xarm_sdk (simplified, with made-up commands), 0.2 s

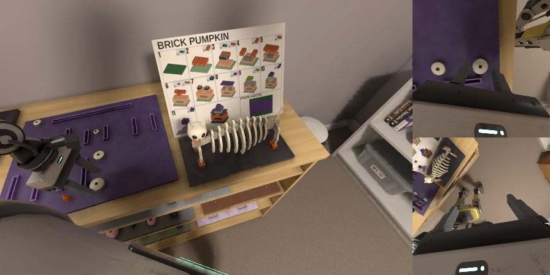R 316 -251 553, 0 0 -100, 0 -100 0, 110. L 216 375 47, 11 -33 -94, -95 -32 0, 49. Base. Head 17 53. Camera 111 21 507, 58 17 -80, 29 -96 0
right.set_servo_cartesian([315.9, -250.7, 553.4, -180.0, 0.0, 0.0])
right.set_gripper_position(850)
left.set_servo_cartesian([216.4, 375.5, 47.0, 179.8, -20.0, -71.4])
left.set_gripper_position(377)
base.move(0.0, 0.0, 0.0)
head.move(16.6, 53.1)

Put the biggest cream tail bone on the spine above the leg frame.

right.set_servo_cartesian([316.1, -250.5, 553.3, -180.0, 0.0, 0.0])
left.set_servo_cartesian([216.4, 375.5, 32.0, 179.8, -20.0, -71.4])
